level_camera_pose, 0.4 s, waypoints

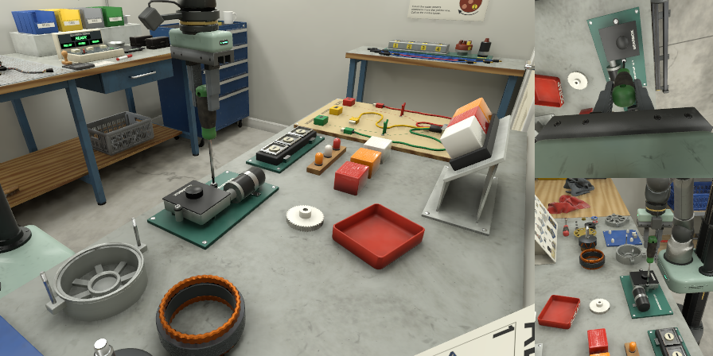R -113 190 636, 0 100 0, -77 0 64, 31. Base. Camera 415, 0 48 88, 100 0 0
R472548409500600500423500564031 B500500500

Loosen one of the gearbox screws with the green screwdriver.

R472548409500600500403500476022
